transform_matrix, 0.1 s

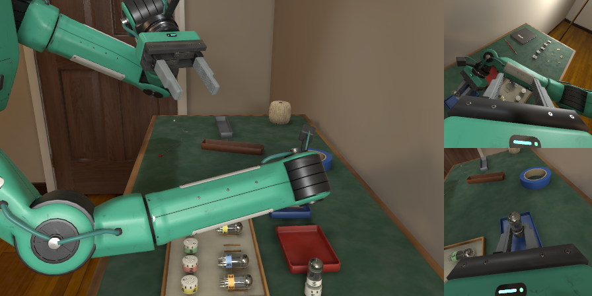R 728 56 43, 3 86 -51, 100 -4 -1, 24. L 543 -59 280, 49 -68 -54, -81 -59 2, 60. Camera 601 -705 425, -2 93 -36, 100 2 1
right matrix: 0.023 0.999 0.029 0.728 0.514 -0.037 0.857 0.056 0.857 -0.005 -0.515 0.043; gripper: 0.024
left matrix: 0.331 -0.807 0.489 0.543 -0.431 -0.591 -0.682 -0.059 0.839 0.016 -0.543 0.280; gripper: 0.060

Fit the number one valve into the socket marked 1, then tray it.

right matrix: 0.023 0.999 0.028 0.727 0.514 -0.036 0.857 0.056 0.858 -0.006 -0.514 0.035; gripper: 0.000
left matrix: 0.332 -0.807 0.489 0.543 -0.431 -0.591 -0.682 -0.059 0.839 0.015 -0.544 0.280
